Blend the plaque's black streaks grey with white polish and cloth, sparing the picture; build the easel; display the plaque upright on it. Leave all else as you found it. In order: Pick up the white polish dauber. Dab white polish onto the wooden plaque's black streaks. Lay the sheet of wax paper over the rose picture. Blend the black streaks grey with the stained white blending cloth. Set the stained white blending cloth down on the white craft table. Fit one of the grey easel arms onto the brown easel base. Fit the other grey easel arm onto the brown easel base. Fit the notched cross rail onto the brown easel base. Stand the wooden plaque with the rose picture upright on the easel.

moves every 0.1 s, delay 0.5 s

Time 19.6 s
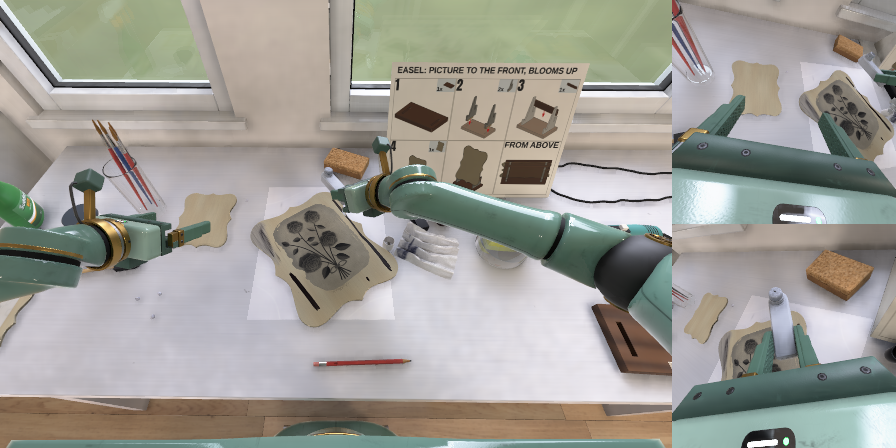C553 R505622363448563558582519553028e592577290 L432608332523565572597489479103e367551246 E500554

R500497495495505508500 L511498500497497492500
L504499500
hold
R499499500500500500500
R500499499500501501500 L501499500500500499497
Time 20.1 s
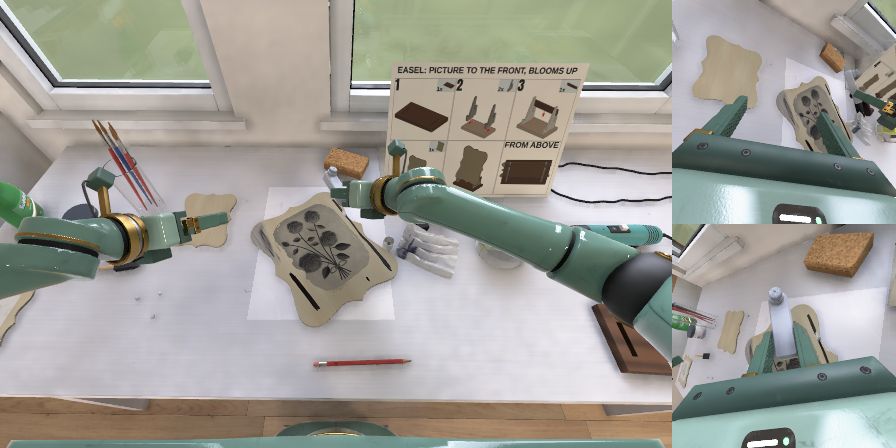C553 R505619359443560557582545535028e595581286 L442607332531566569593465491097e369555250 E500554

R500498497497503504500 L507499500498498495500
R500497495495505507500 L514498500496496490495
R499496495494506509500 L518498500495495487500
R499496495494507510500 L518498500494494487497
R499496494493507510500 L518498500494494487500
R500496494493506510500 L519497500495495487497
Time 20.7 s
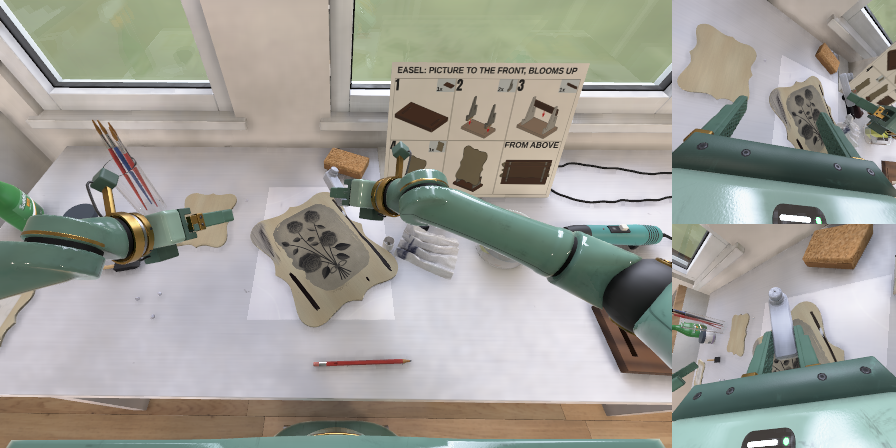C553 R504619358442558557581550531028e595582285 L444607332534565568591460493095e370556251 E500554

R500496494494506510500 L519497500495495487500
R499496494494506510500 L518497500495494487496
R499495495494507510500 L518497500495494487500
R499496494493507510500 L518497500495495487497
R499496494493507510500 L519497500495495487500
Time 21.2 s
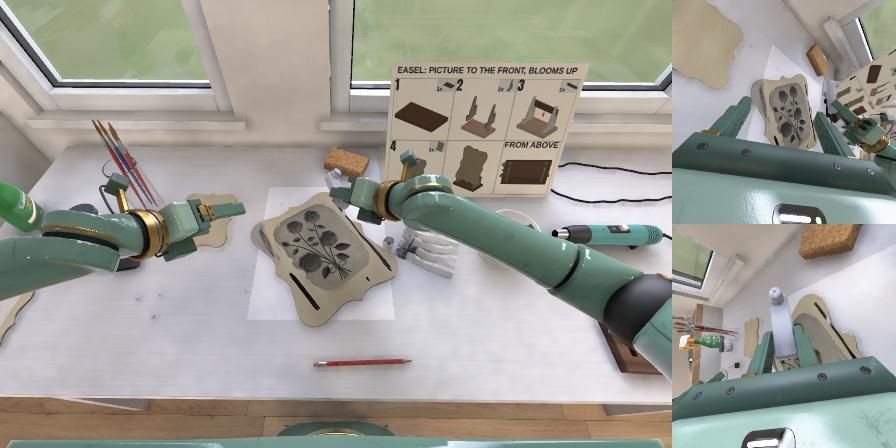C553 R504617355439555557574565516028e596586281 L452606332541563566581442506087e372560254 E500554

R500496495494506509500 L518497500495495487497
R500496495494506509500 L518498500494495487500
R500496495493507510500 L518497500495494487497
R499496494493507510500 L518497500495494487500
R499496494494506510500 L518497500495495487496
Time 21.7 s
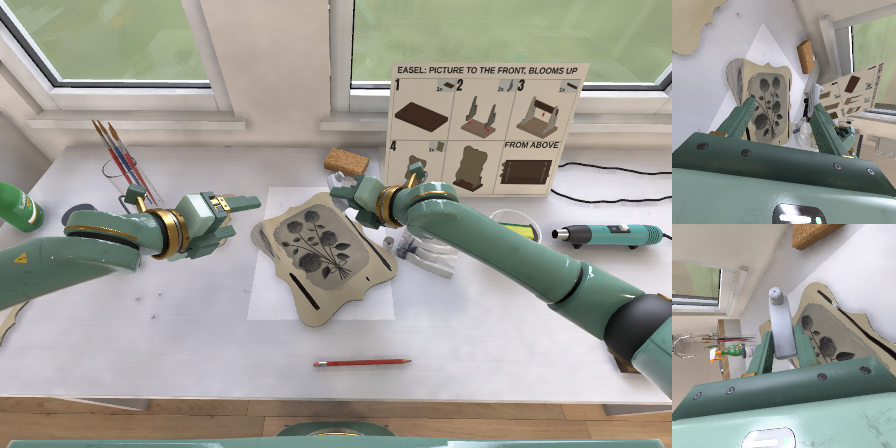C553 R504615352437551558562578499028e596590277 L462605333549558564564425519077e375566256 E500554

R499496494494506510500 L519496501494494486500
R500496495493507509500 L520496501494494485496
R500496495493507509500 L522498502494494485500
R500496495494507510500e493511486 L523499503494494485500
R500496494494506510500e492511485 L522500505495494487500
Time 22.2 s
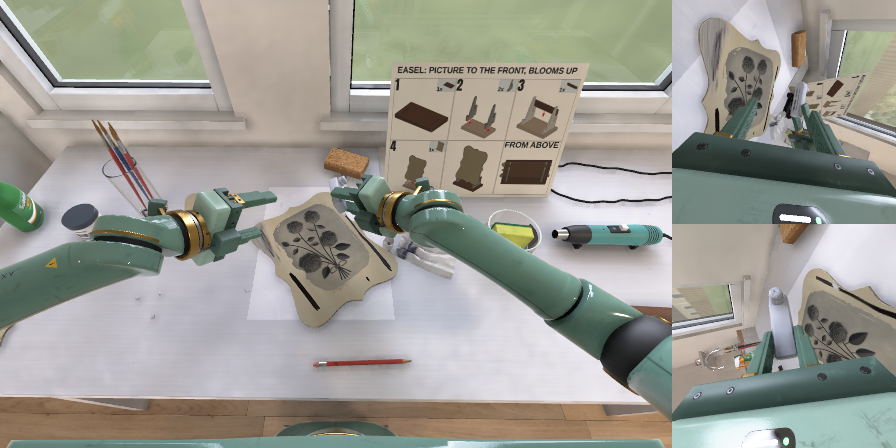C553 R504614350435547560546587482028e595594271 L472604333556552564542415532071e380574257 E500554

R500496494494506510500e492510486 L519502506496495489497
R500496495493507510500 L517504507497496492500
R499496495493507510500 L516507509498498495500
R499496495494507509500 L518511514
R500496495494506509500 L519515518500500499500
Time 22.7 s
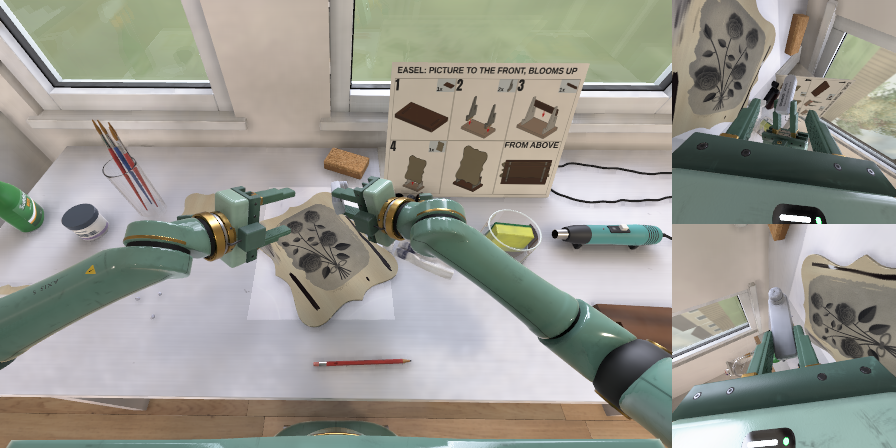C553 R504612347435543562527590466028e593599265 L482603334562543565514412545063e389585258 E500554

R501497497496504506500 L513511512
R500499498
hold
hold
hold
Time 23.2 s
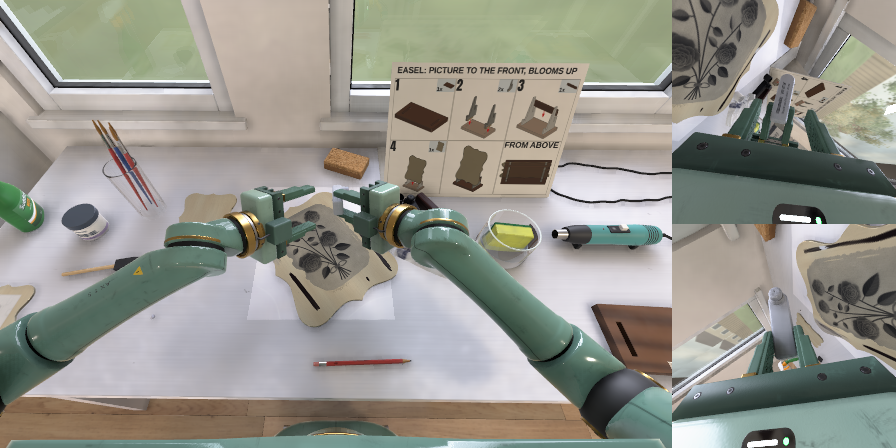C553 R503610344435539565507588453028e589604258 L492606339564538567500413550060e399593260 E500554

hold
L509501508
L517504515501500500500
L519505517
L515505515
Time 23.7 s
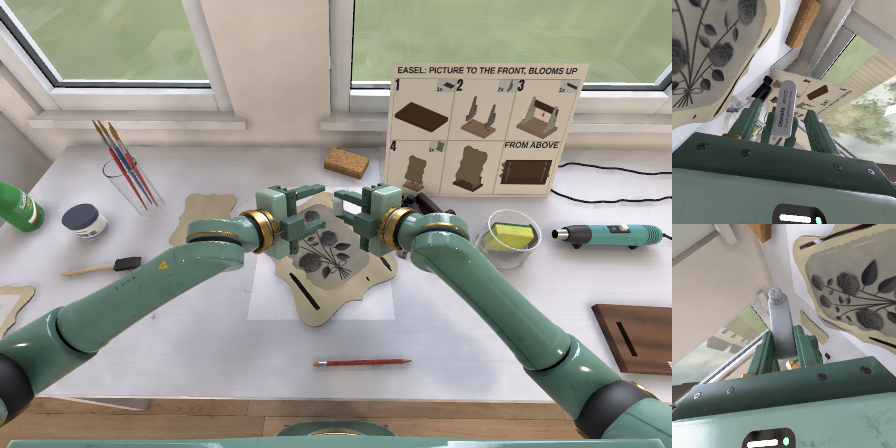C553 R504610344435538566500587450028e587605256 L495609343564538567500413550060e403594262 E500554

L512506512
L510505510
L506503506
hold
hold
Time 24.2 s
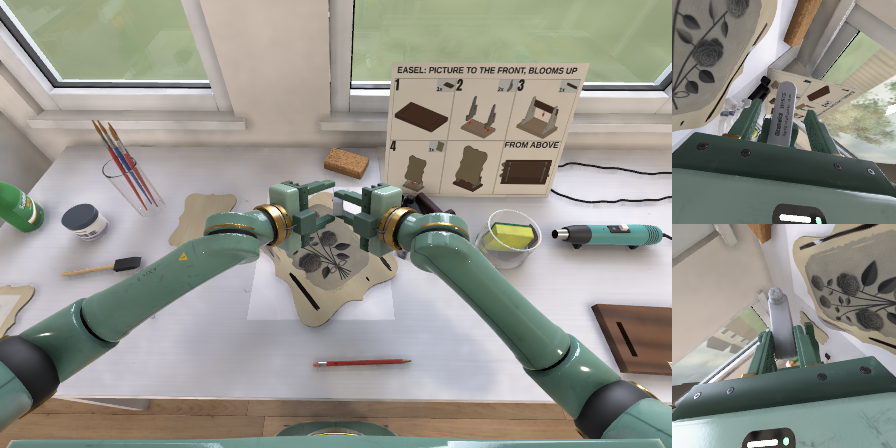C553 R503610344435538566500587450028e587605256 L500610348564537567500413549060e408596266 E500554

L499499499500500500460
L500500499500500500460
L500500500500500500460
hold
hold
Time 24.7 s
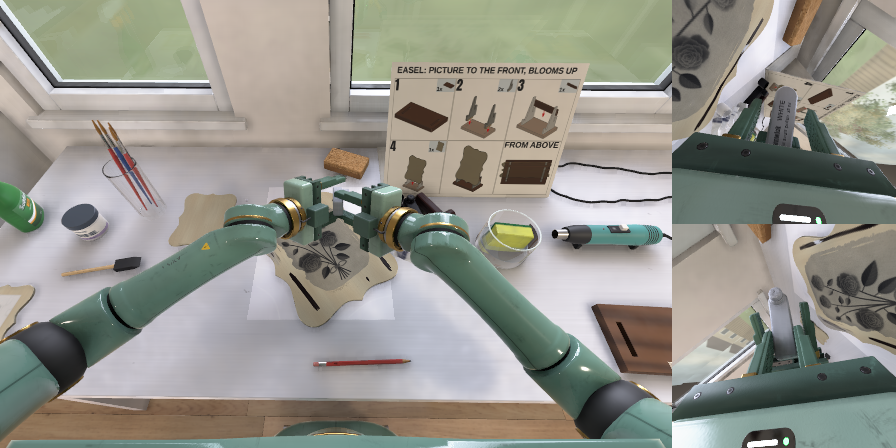C553 R504610344435538566500587450028e587605256 L505612352564538567500413549060e413596270 E500554

hold
hold
hold
hold
hold
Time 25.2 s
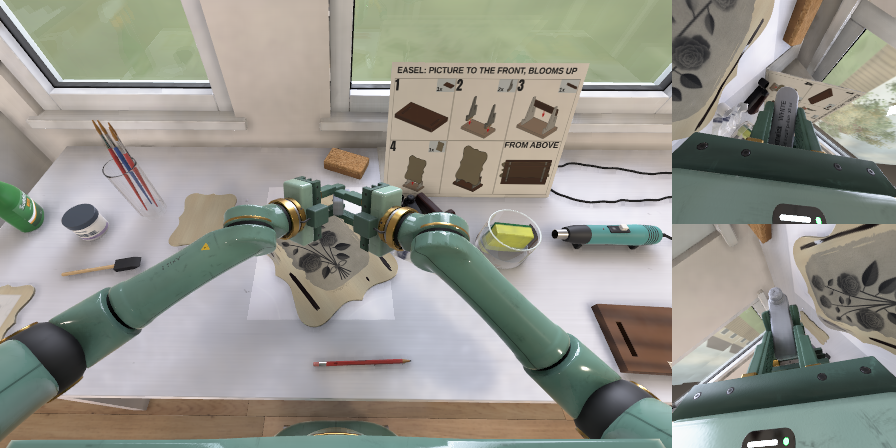C553 R504609344435538566500587450028e587605256 L505613352564538567500413549028e413596270 E500554

R500500499500500500534
hold
hold
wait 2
L500499499
R506496494
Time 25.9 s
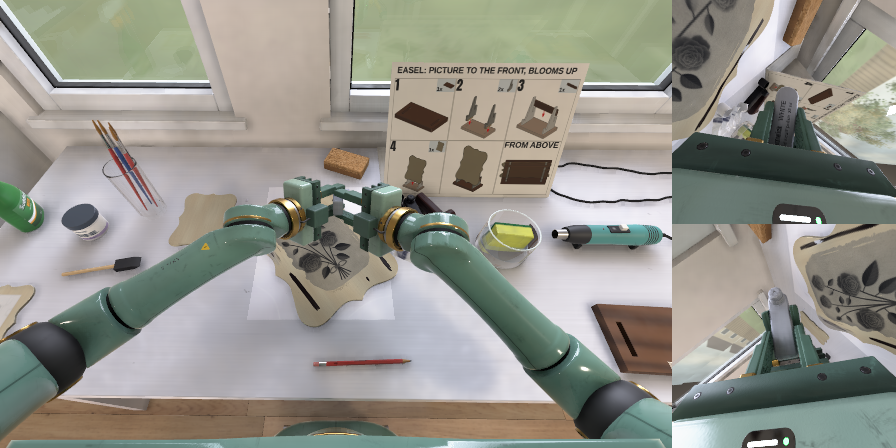C553 R504610344435538566500587450046e587605256 L505612352564537567500413549028e413596270 E500554

R516490483
R523488478500499498500 L500501500502502503500
R523490481502498495500 L499502502506505509500
R524494487504496491497 L498504504509508513500
R526497492505494487500 L498505504509509515500
R527499495506493484500 L499504503509510515500
R525501496507493484500 L498504503509510515500
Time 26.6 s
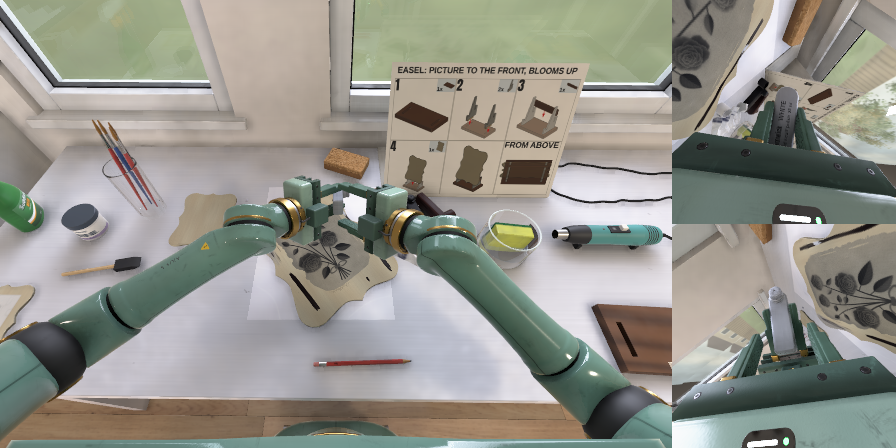C553 R507608341435538566500587450062e591605254 L505612352564538567500413549028e413596269 E500554

R523502497507493484500e523481502 L498504503509509514500
R523502498507493484500e521482502 L498504503509509514500
R524502499507493483500e520480502 L497504504509509515500
R524502499507494484500 L497504504509509515500
R523501499506494484497 L498504504509509514500
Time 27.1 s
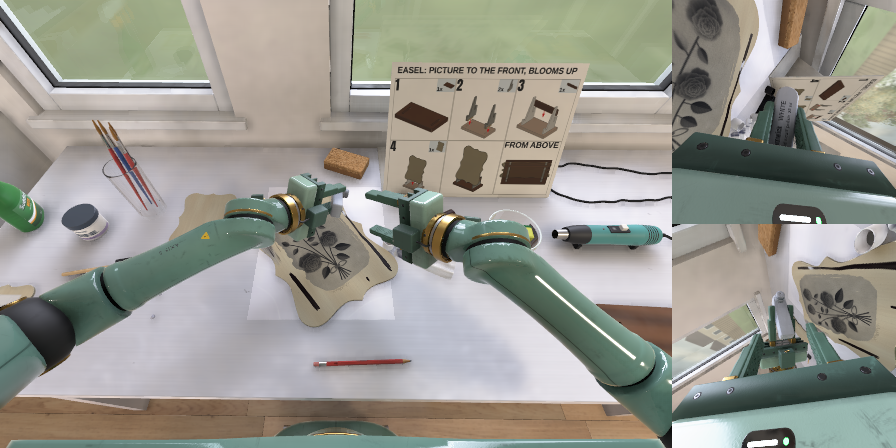C553 R520605334438545564520588457059e607596252 L504614354564543564525410535028e410590276 E500554

R523502498506493484500 L498505503509510514500
R524502499507493484500 L498504504509510515500
R524501499507494484500 L498504504509509515500
R523500499507494484500 L498504503509509514500
R523501499506493484500 L497504503509509514500
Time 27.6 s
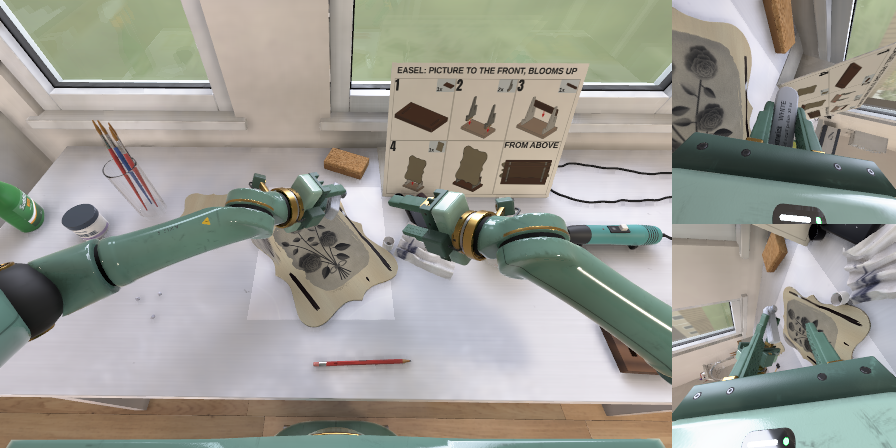C553 R532606334445554564550582473059e618586253 L503617356562549561553416514028e408582283 E500554

R524502499506493484500 L497503504509509515500
R524501499507493484497 L497504504509509515500
R524500498507494484500 L497504504509509515500
R524500499507494484500 L497504504509509514500
R524501499507494484500 L498503504509509514500
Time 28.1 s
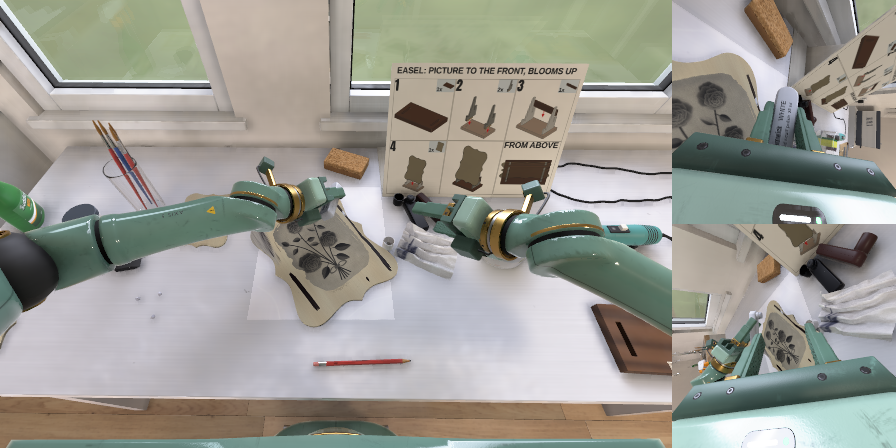C553 R545607333454561565574566490056e626576252 L502620358559555559573433490028e409574289 E500554

R523501499507493484500 L498504504509509514500
R523500499506493484500 L497504504509509515500
R524500499506494484497 L497504504509509515500
R524500499507494484500 L497503504509509515500
R524500499507494484500 L497503504509509514500
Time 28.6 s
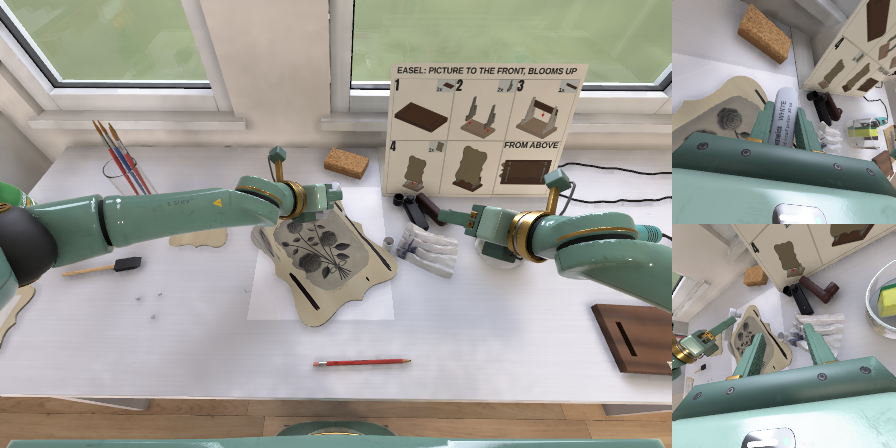C553 R558607333465565567591542507053e632566250 L500622360553560560585458468028e411568294 E500554

R518500500505495487500 L497502504507507511500
R509500500
L500500500501501502500
R500500499501500500500
hold
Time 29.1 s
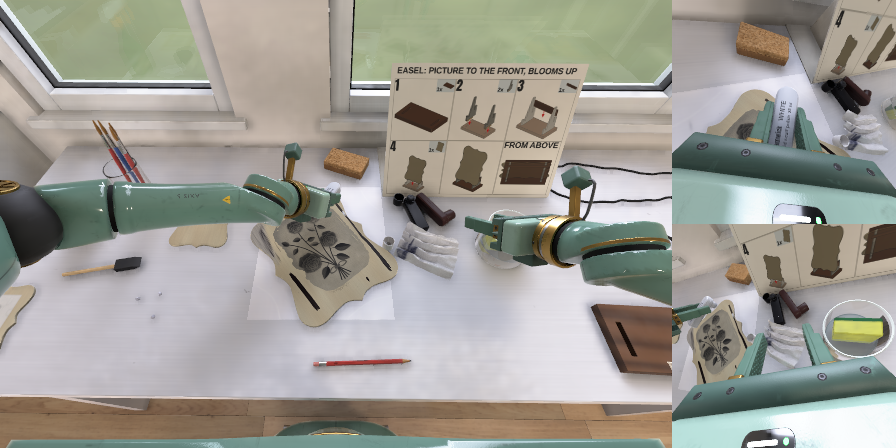C553 R570608333476565572597512522050e637558246 L499625363546564562585488449028e414563298 E500554

R500499499500500500500
hold
L500501500
L502509503
L505517506
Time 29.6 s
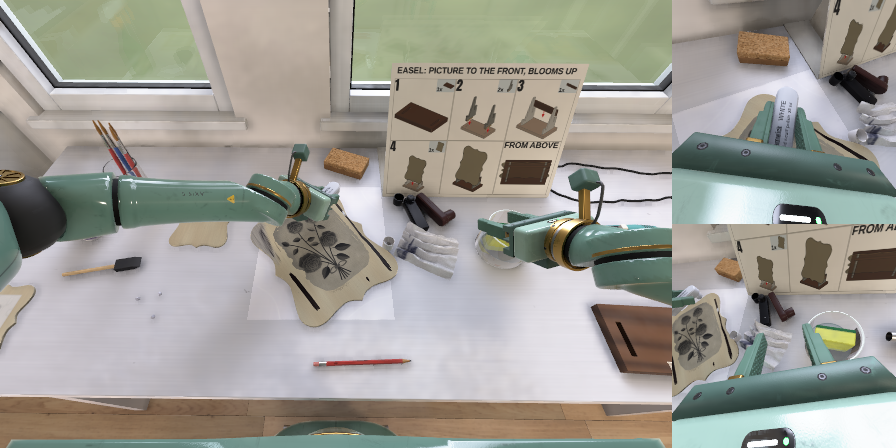C553 R575608333480564574596500527050e638555244 L498625364544564563582501443028e415562299 E500554

L505520507
L505519505
L502515503
L501511501
L500508500
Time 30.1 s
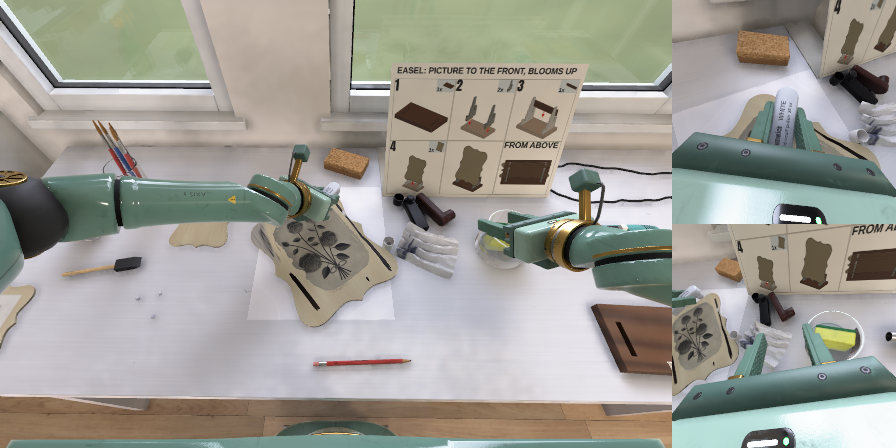C553 R575608333480564574596500527050e638555244 L499627364544564563582500443028e416562299 E500554

L500506500
L500504500
hold
hold
hold
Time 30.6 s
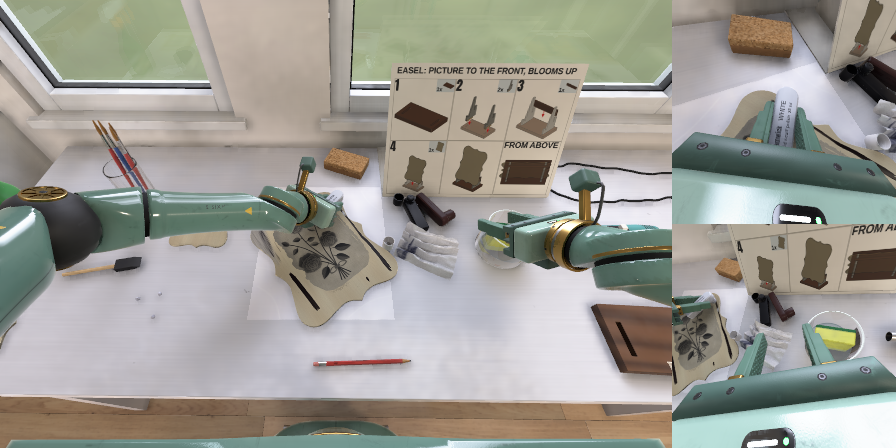C553 R575608333480564574596500527050e638555244 L500636367544564563582500443028e422568298 E500554

L499501499
L500502499
L500502500
hold
hold
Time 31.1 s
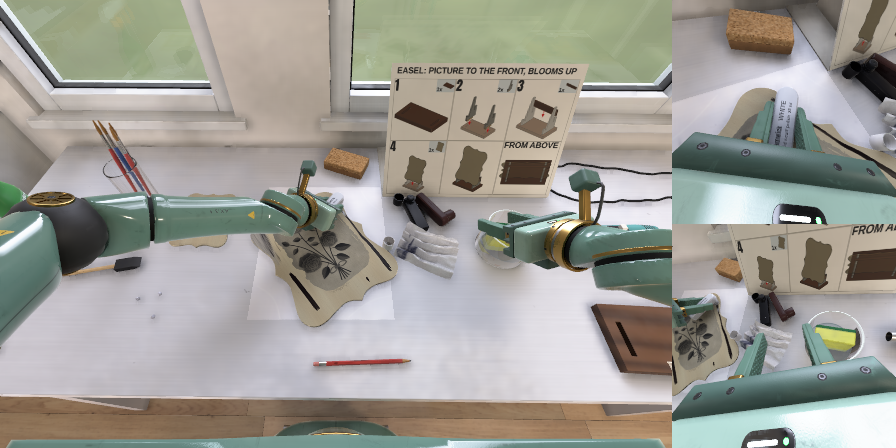C553 R575608333480564574596500527050e638555244 L501638367544564563582501443028e423569298 E500554

L499501499
L498502499
hold
L498501500
L499494500
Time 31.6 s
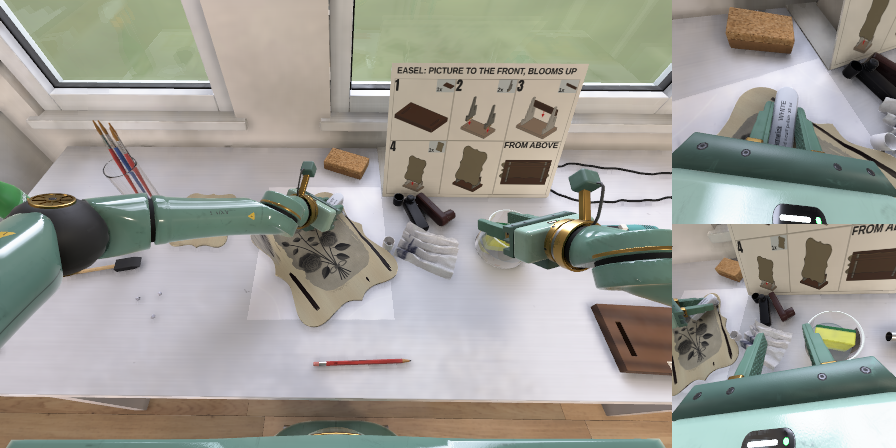C553 R575608333480564574596500527050e638555244 L501638367544564563582500443028e423570298 E500554

L500488498
L506489489
L513495480
L517498475
L516500476e501514494
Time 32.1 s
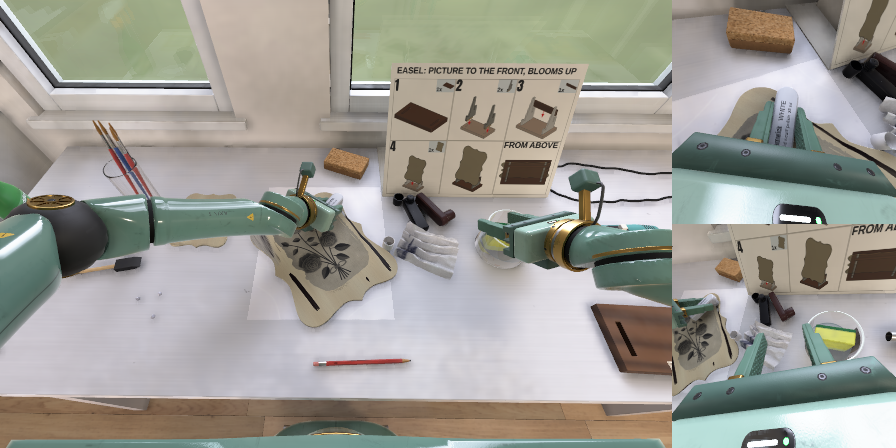C553 R575608333480564574596500527050e638555244 L500638367544564563582500443028e422570298 E500554

L510503485
L504508494
L501509499
L500509499
hold
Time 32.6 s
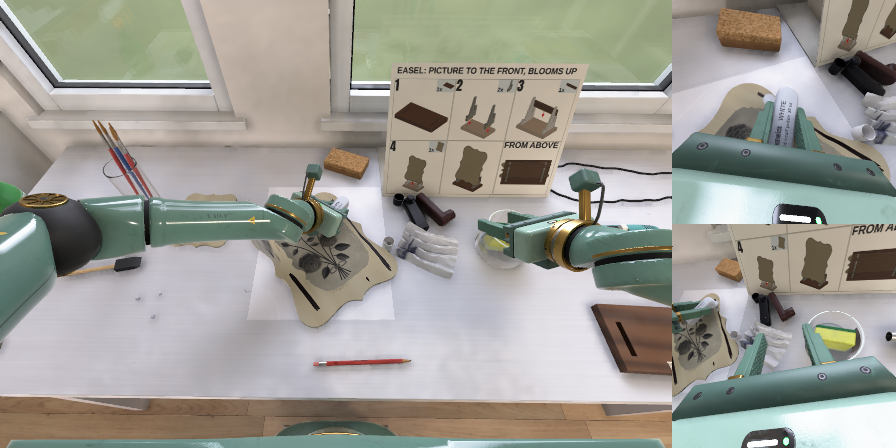C553 R575608333480564574596500527050e638555244 L504635360543564563582500443028e421570297 E500554

L499501500
L499495500
L500488498
L506489490
L512494482
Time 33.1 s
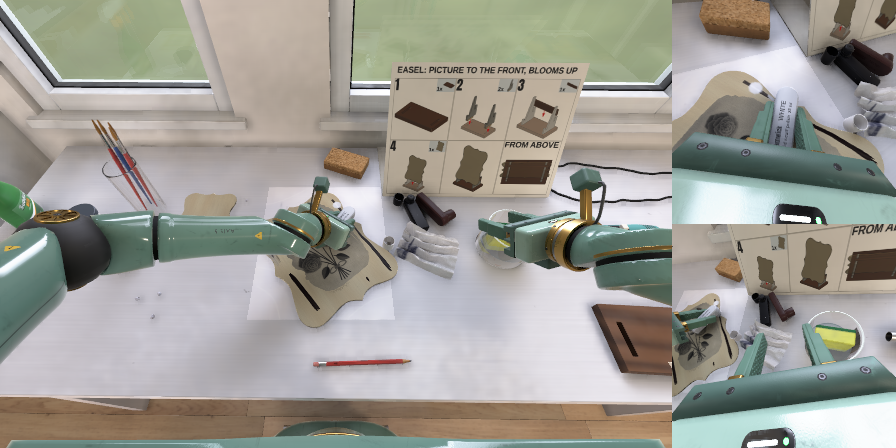C553 R575607332480564574596500527050e638554244 L507638356544564563582501443028e422574295 E500554

L515499477
L515500478
L509504485
L503507494
L500509499
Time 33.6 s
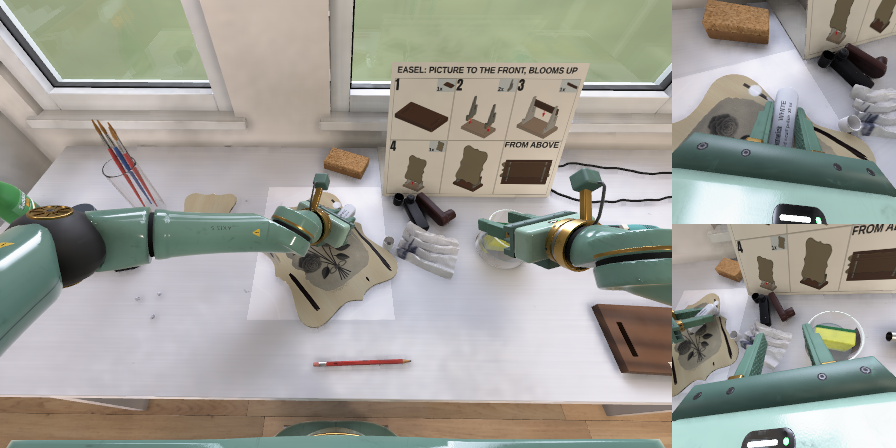C553 R575607332480564574596500527050e638554244 L508635355544564563582500443028e421573296 E500554

L500509500
L500505500
L500501499
L500494499
L501488497
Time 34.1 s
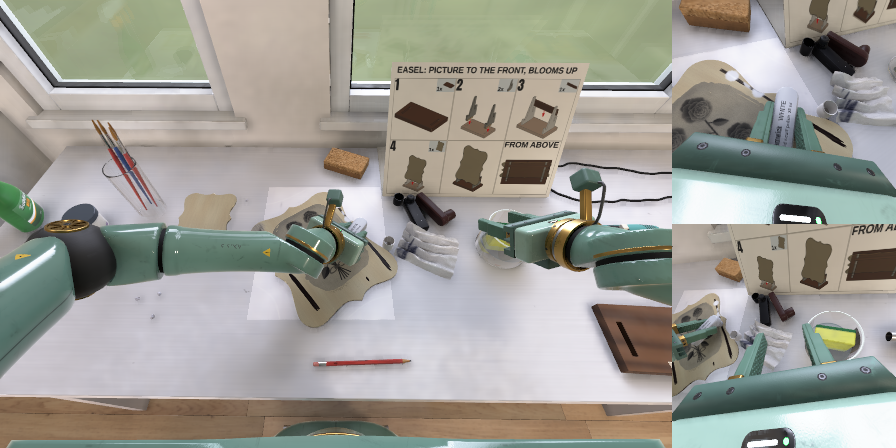C553 R575607332480564574596500527050e638554244 L513636346543564563582501443028e424577294 E500554

L511489484
L520496471
L516503476
L506507491
L501508499
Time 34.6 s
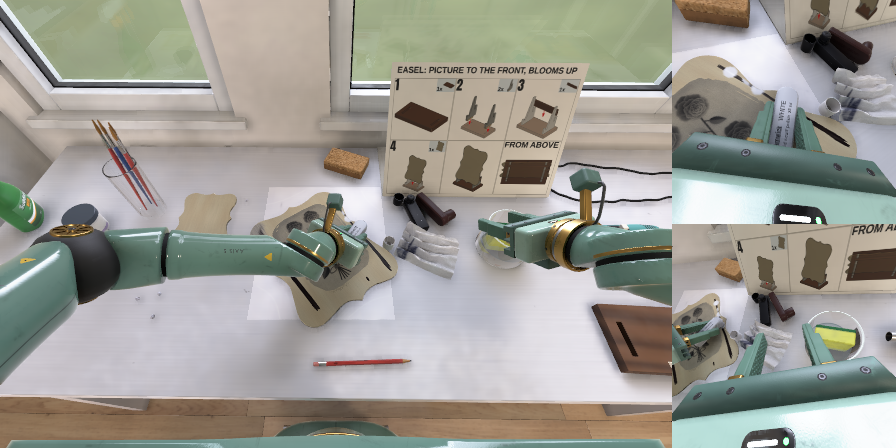C553 R575607332480564574596500527050e638554244 L514637346544564563582500443028e424578293 E500554

L500508500
L500505499
hold
hold
L499502500
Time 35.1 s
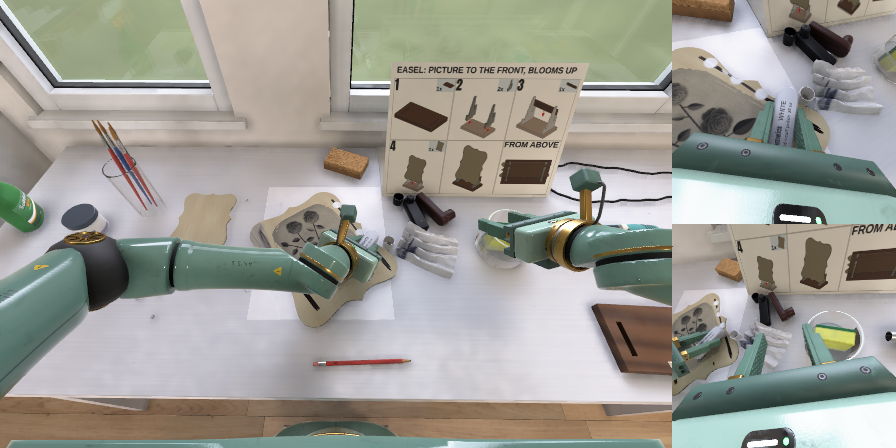C553 R575607332480564574596500527050e638554244 L519636338543564563582501443028e427581292 E500554

hold
hold
L499501500
L499494500
L501488497
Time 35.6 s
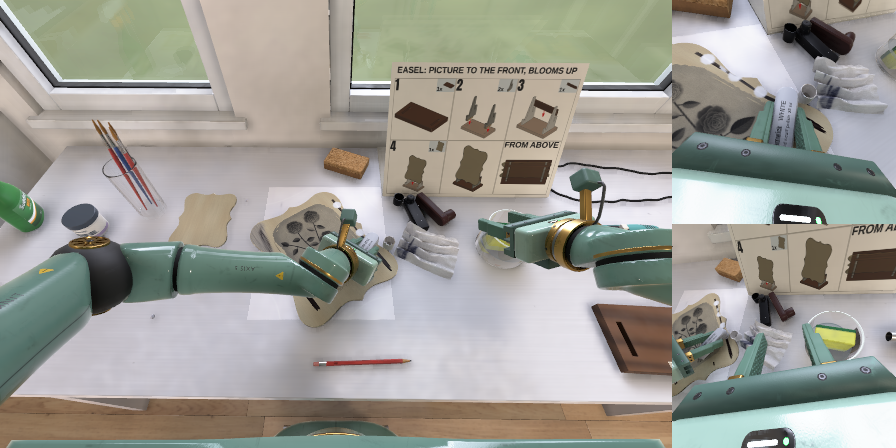C553 R575607332480564574596500527050e638554244 L520638338544564564582500443028e428582291 E500554

L509489486
L516496475
L513503479
L505507491
L500509499
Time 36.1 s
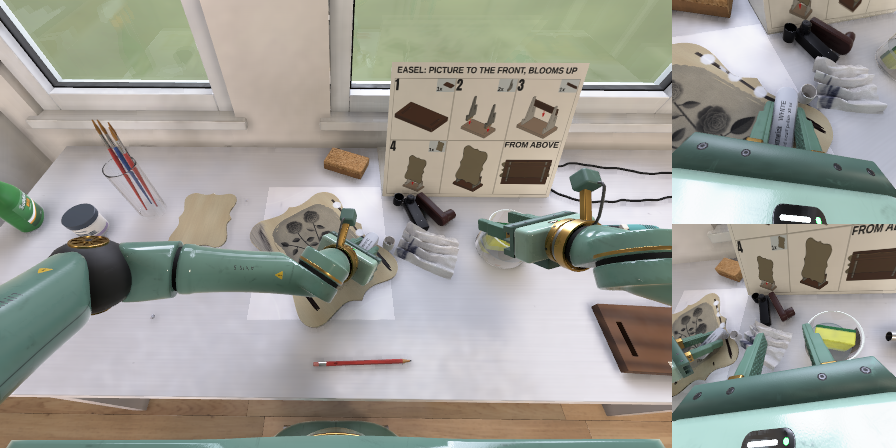C553 R575607332480564574596500527050e638554244 L519637338544564563582500443028e427581292 E500554

L499508500
L500505500
L500501500
L499494500
L501488498
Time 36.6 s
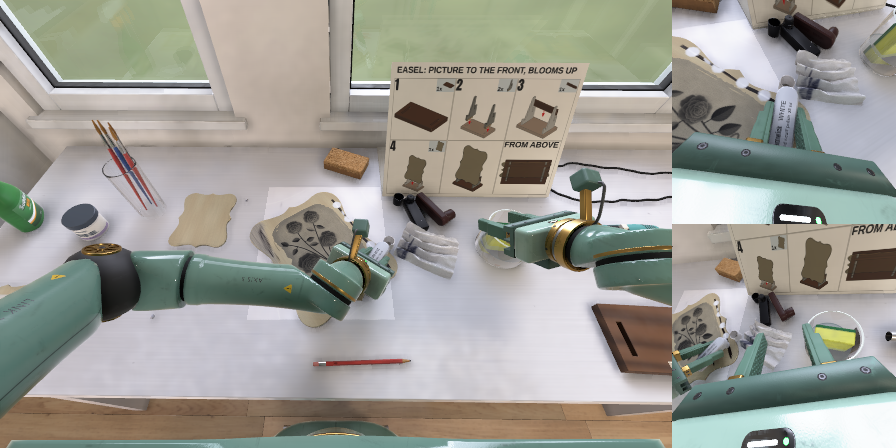C553 R575607332480564574596500527050e638554244 L524636330543564563582501443028e430584290 E500554

L508490486
L514495476
L511503481
L504507492
L500509499
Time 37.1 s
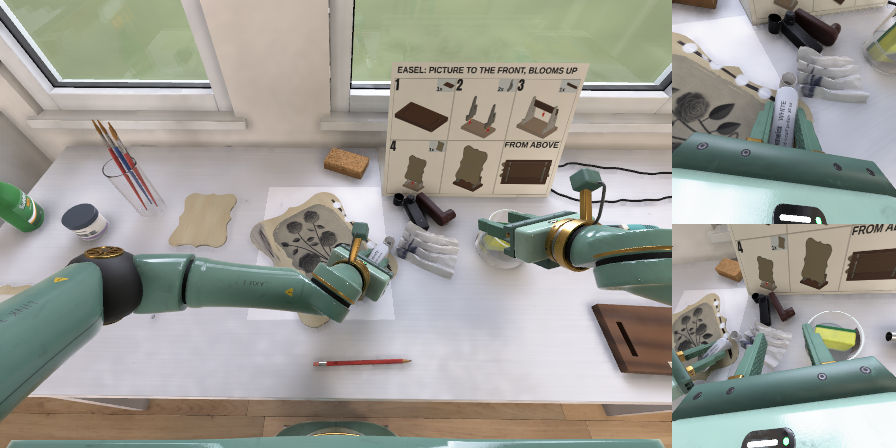C553 R575607332480564574596500527050e638554244 L524637331544564563582500443028e430585290 E500554

L500508500
L500505499
R500500500 L500501499
L500495499
L498488499
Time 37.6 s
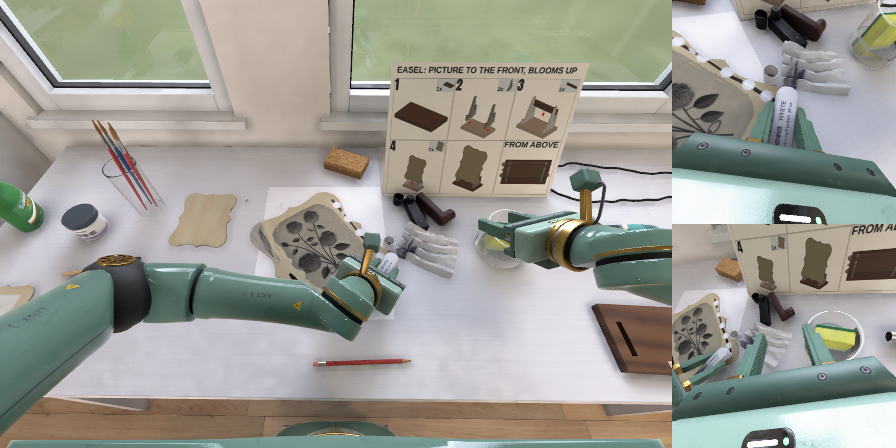C553 R575607332480564574596500527050e638554244 L528636324543564563582501443028e433587288 E500554

L488489493
L477495487
L472499483
L473500484
L484504489
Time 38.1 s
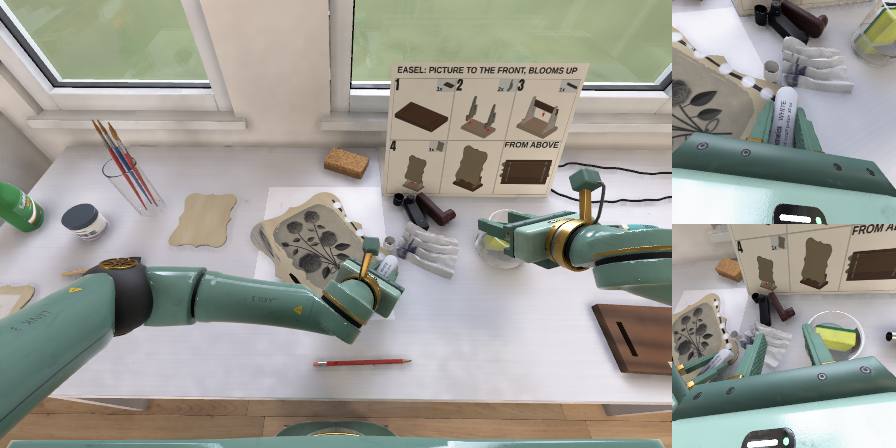C553 R575607332480564574596500527050e638555244 L528638323544564563582500443028e434588287 E500554

L494508496
L499509500500500500500
L500508500
L500505499
hold
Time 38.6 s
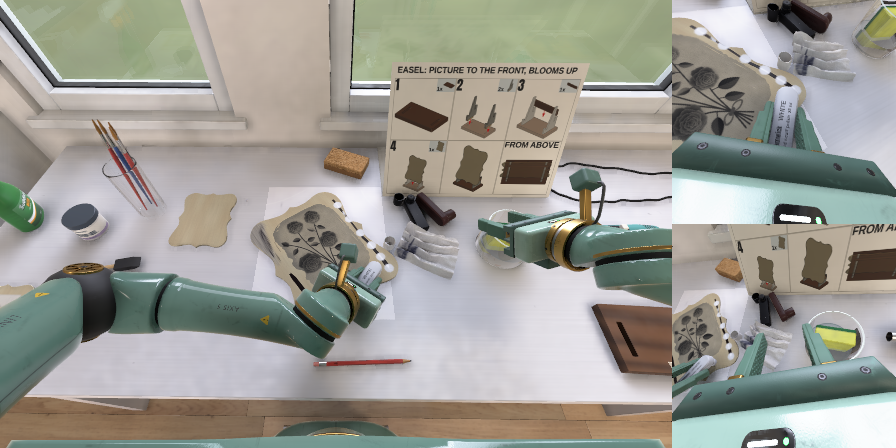C553 R575607333480564574596500527050e638555244 L518635317544564563582500443028e423588285 E500554

hold
L500493500
L498485499
L490483495
L480487489
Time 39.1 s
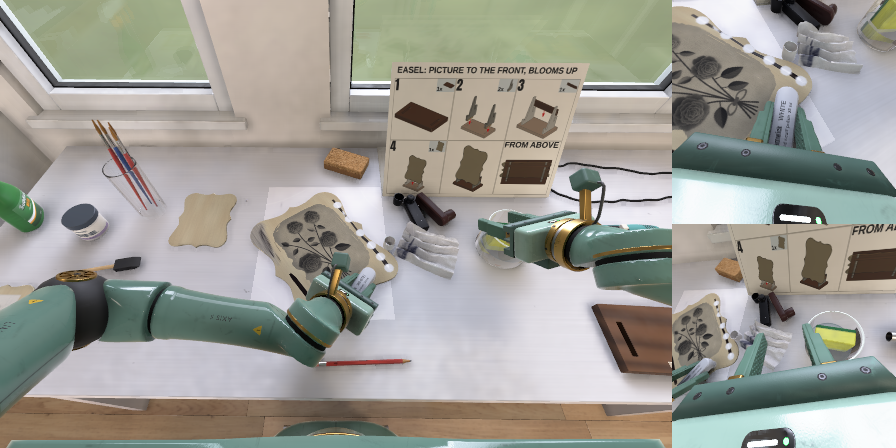C553 R575607333480564574596500527050e638555244 L516638316544564563582500443028e421589283 E500554

L469493483
L461497479
L457500477
L459501478
L468503482e471489484
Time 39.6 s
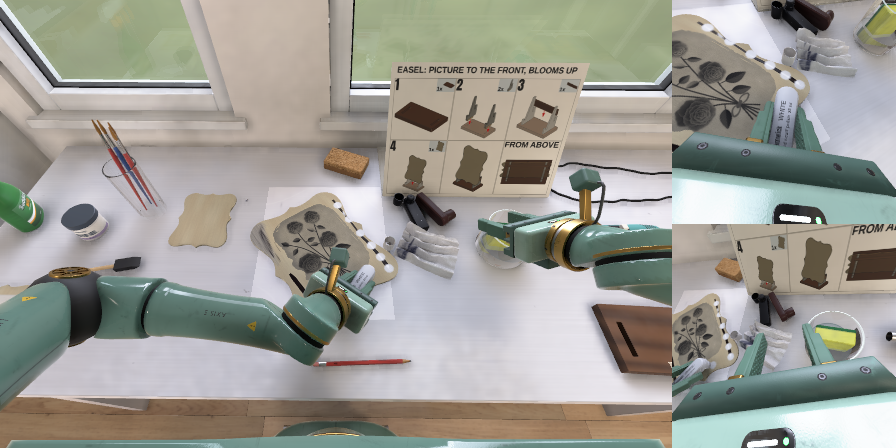C553 R575607332480564574596500527050e638555244 L514634315544564563582500443028e419587283 E500554

L479505488
L490509494
L497512498
L499513500
L500511500
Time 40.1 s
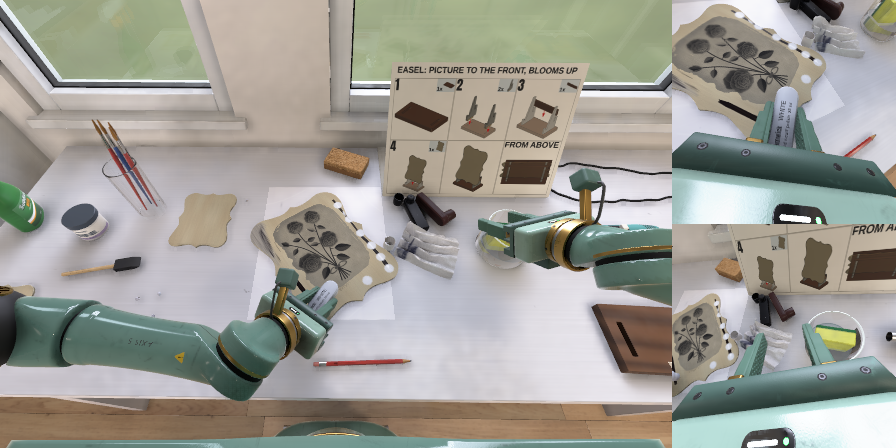C553 R575607333480564574596500527050e638555244 L495632305544564563582500443028e400584275 E500554

L500507500
hold
hold
L499494499
L498487501
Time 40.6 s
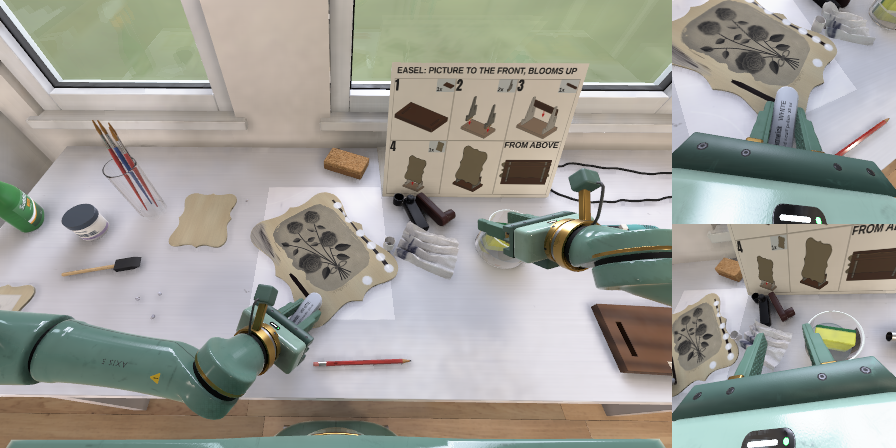C553 R575608333480564574596500527050e638555244 L490637302544564563582500443028e396583271 E500554

L494489511
L489496519
L491503515
L496507506
L499508500
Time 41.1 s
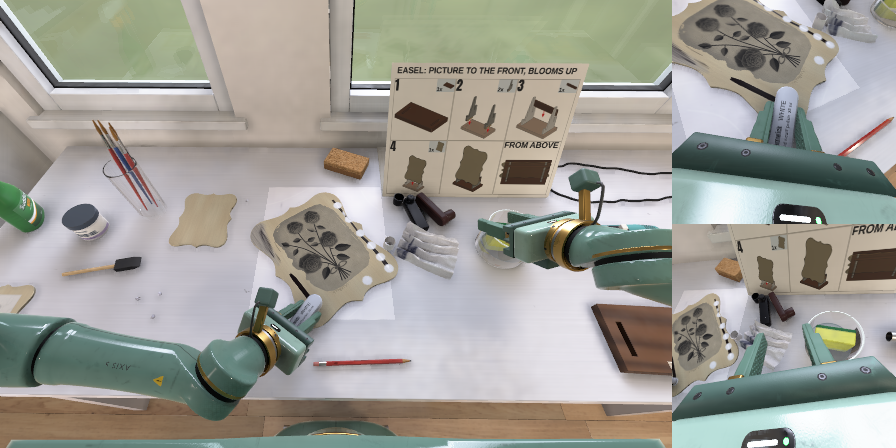C553 R575608333480564574596500527050e638555244 L490638302544564563582500443028e396583271 E500554

L500508499
L500505499
L500501499
L500494499
L498487502
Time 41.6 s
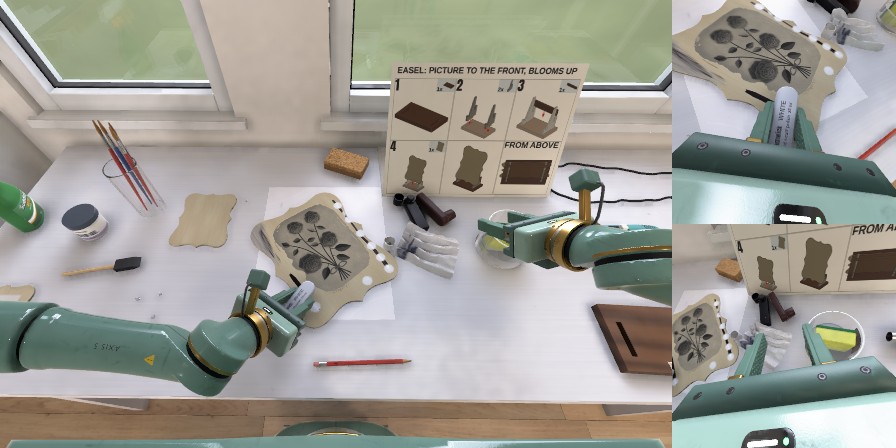C553 R575608333480564574596500527050e638555244 L486637307544564563582500443028e393579272 E500554

L491489511
L485496519
L488503515
L495507506
L499508500
